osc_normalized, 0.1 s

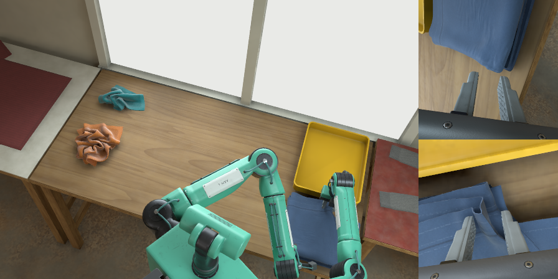R 732 -40 65, -1 1 -100, 50 -86 -1, 33. L 425 -66 130, 57 36 -74, -63 -38 -67, 25. Base. Camera -290 -355 1780, 41 43 -81, 75 -66 3

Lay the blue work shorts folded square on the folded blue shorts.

[0.004, 0.003, -0.007, 0.000, 0.000, 0.000, 0.39, 0.000, 0.000, 0.000, 0.000, 0.000, 0.000, 0.54, 0.000, 0.000, 0.000]
